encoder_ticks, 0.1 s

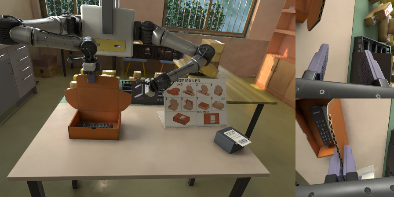R joints 91 27 -100 129 91 -81 12, 332 -55 1076, -11 0 -99, -99 1 11, 2. L joints 60 68 -95 127 116 -53 -42, 275 193 986, -40 -68 -62, -85 1 53, 54. Torso joints 438. Base. Camera 1216 137 1436, -88 11 -45, 7 99 9
3084,2354,908,3514,3079,1132,2186,2,2733,2824,972,3489,3369,1445,1570,54,438,0,0,2048

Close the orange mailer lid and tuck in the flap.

3084,2356,908,3515,3079,1131,2186,0,2733,2801,968,3514,3307,1486,1616,54,438,0,0,2048
